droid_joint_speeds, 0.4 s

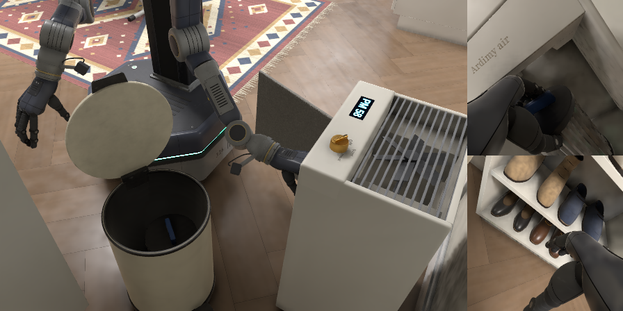R joints -42 7 1 91 -25 -70 44, 427 11 393, 0 0 -100, 100 0 0, 96, tips 15 -12 123, 21 106 124, 4 106 125, -13 107 122, -28 104 102. L joints 83 3 -22 59 65 33 -51, 215 670 335, 1 67 -74, 4 -74 -67, 72, tips 16 -8 125, 21 -98 127, 3 -91 126, -13 -93 122, -28 -92 108. Torso joints 220. Camera 851 824 1076, -61 -37 -70, -53 85 1

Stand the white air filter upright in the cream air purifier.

[0.00, 0.00, 0.00, 0.00, 0.00, 0.00, 0.00, 0.00, 0.000, 0.000, 0.000, 0.000, 0.000, 0.000, 0.000, 0.000, 0.000, 0.000, 0.000, 0.000, 0.000, 0.000, 0.000, -0.01, 0.08, 0.01, -0.09, 0.02, -0.01, 0.02, 0.40, 0.000, 0.062, 0.014, 0.000, -0.019, -0.004, 0.000, -0.022, 0.004, -0.002, -0.010, 0.000, 0.000, 0.000, 0.001, 0.000]
